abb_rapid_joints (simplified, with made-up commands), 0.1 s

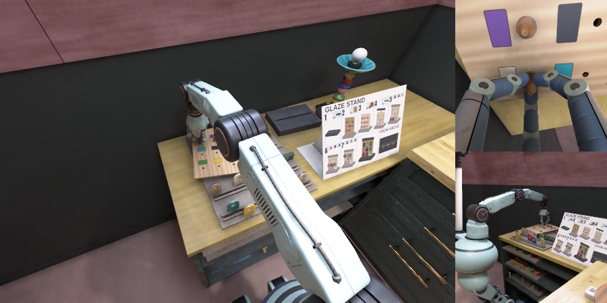R joints -4 63 36 -2 72 -128, 680 49 59, 1 -1 -100, -68 73 -1, 7, tips 0 -12 146, 10 5 146, -9 5 146. Torso joints 270. Base. Camera 45 180 697, 61 -25 -75, -38 -92 0
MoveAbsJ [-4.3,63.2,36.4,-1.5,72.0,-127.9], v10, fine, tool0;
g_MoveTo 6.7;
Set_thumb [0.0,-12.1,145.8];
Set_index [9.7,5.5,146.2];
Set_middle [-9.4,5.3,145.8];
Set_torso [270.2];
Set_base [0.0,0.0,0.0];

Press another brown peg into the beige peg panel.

MoveAbsJ [-4.2,63.9,35.9,-1.0,72.0,-128.3], v40, fine, tool0;
g_MoveTo 0.0;
Set_thumb [0.0,-8.5,144.2];
Set_index [5.0,3.0,144.1];
Set_middle [-5.0,2.5,144.2];
Set_base [0.0,-0.1,0.0];
